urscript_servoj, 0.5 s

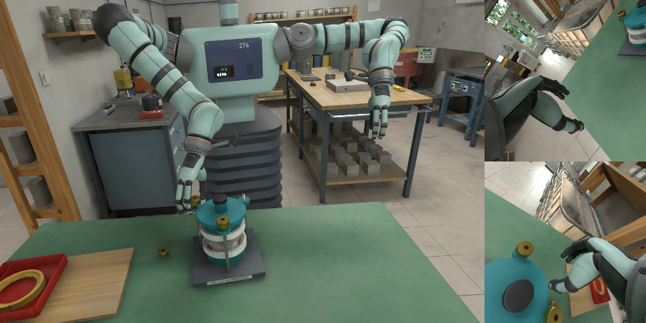R joints 102 38 -124 100 82 -72 152, 502 -167 208, 0 -1 -100, 82 -57 1, 47, tips 12 10 104, 20 69 105, 5 69 105. L joints 40 91 -46 123 85 -57 48, 422 312 302, 0 0 -100, -94 33 0, 56, tips 13 -5 105, 21 -73 106, 6 -73 105. Torso joints 427. Base. Camera 1098 -127 574, -90 11 -42, 16 99 -7
servoj([1.7889, 0.6614, -2.1705, 1.7532, 1.4286, -1.2572, 2.6490]) # right
rq_move(107) # right
set_thumb([0.012, 0.010, 0.104]) # right
set_index([0.020, 0.069, 0.105]) # right
set_middle([0.005, 0.069, 0.105]) # right
servoj([0.7060, 1.5800, -0.7963, 2.1507, 1.4868, -0.9937, 0.8393]) # left
rq_move(79) # left
set_thumb([0.013, -0.005, 0.105]) # left
set_index([0.021, -0.073, 0.106]) # left
set_middle([0.006, -0.073, 0.105]) # left
set_torso([0.427])
set_base([0.000, 0.000, 0.0000])

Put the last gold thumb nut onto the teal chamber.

servoj([1.7067, 1.1574, -2.2530, 1.9909, 0.6105, -0.4742, 1.6959]) # right
rq_move(106) # right
set_thumb([0.012, 0.009, 0.104]) # right
set_middle([0.005, 0.069, 0.104]) # right
servoj([0.7046, 1.5792, -0.7975, 2.1473, 1.4862, -0.9918, 0.8357]) # left
rq_move(78) # left
